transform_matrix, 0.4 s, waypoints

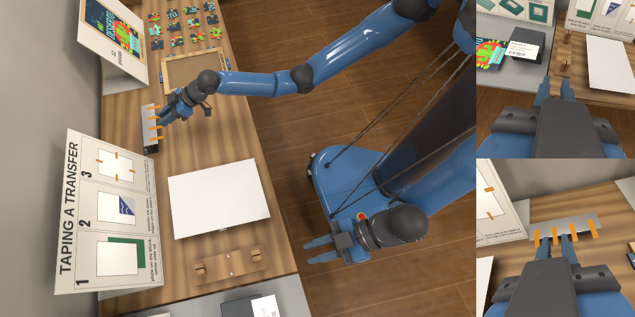R 865 -213 97, 81 -1 -59, -1 -100 0, 24. L 528 329 158, 81 0 -58, 0 -100 -1, 24. Base. Camera 688 407 883, -5 -46 -89, -98 21 -6
right matrix: 0.586 -0.009 0.810 0.865 -0.008 -1.000 -0.006 -0.213 0.810 -0.003 -0.586 0.097; gripper: 0.024
left matrix: 0.585 -0.001 0.811 0.528 -0.007 -1.000 0.004 0.329 0.811 -0.008 -0.585 0.158; gripper: 0.024
base: 0.000 0.000 0.000

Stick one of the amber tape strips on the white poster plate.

right matrix: 0.590 -0.001 0.807 0.883 0.004 -1.000 -0.005 -0.210 0.807 0.006 -0.590 0.073
left matrix: 0.584 -0.001 0.811 0.528 -0.007 -1.000 0.004 0.329 0.811 -0.008 -0.584 0.158
